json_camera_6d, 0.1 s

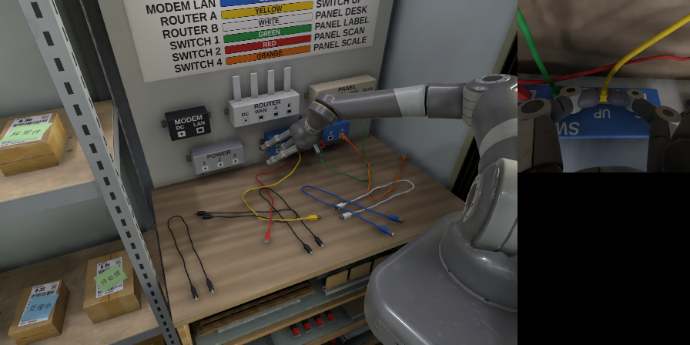R 136 -86 1188, -22 37 90, -92 24 -32, 7, tips 0 -17 157, 30 126 155, 0 14 159, -30 126 156. Base. Camera 711, -4 -81 -59
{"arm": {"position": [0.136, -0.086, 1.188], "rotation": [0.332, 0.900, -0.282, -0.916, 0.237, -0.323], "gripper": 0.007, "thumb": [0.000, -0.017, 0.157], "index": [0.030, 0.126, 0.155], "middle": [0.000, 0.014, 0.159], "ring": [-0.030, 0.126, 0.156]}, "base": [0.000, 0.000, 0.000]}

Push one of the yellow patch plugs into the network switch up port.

{"arm": {"position": [0.132, -0.092, 1.195], "rotation": [0.336, 0.900, -0.279, -0.914, 0.240, -0.327], "gripper": 0.000, "thumb": [0.000, 0.001, 0.146], "index": [0.030, 0.127, 0.155], "middle": [0.000, -0.016, 0.138], "ring": [-0.030, 0.126, 0.156]}, "base": [0.000, 0.000, 0.000]}
